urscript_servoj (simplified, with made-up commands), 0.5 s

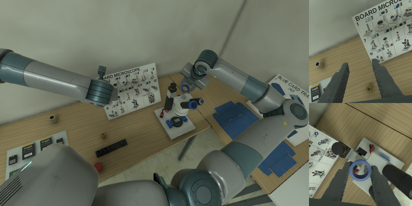R joints 107 77 -90 121 -96 89 -82, 543 -457 338, 37 -7 -93, -77 -58 -26, 44. L joints 120 9 -102 123 77 -90 109, 549 -10 367, 64 11 -76, -2 -99 -16, 50. Torso joints 746. Base. Camera 40 -83 909, 59 -24 -77, -28 -96 8
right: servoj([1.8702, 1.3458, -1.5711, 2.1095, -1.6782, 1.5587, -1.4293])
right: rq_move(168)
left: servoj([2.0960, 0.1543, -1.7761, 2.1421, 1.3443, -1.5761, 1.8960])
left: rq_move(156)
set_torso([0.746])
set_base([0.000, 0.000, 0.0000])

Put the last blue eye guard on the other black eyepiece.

right: servoj([1.8717, 1.3457, -1.5699, 2.1125, -1.6764, 1.5602, -1.4273])
right: rq_move(188)
left: servoj([2.0972, 0.1559, -1.7754, 2.1456, 1.3452, -1.5771, 1.8981])
set_base([-0.008, 0.014, 0.0022])
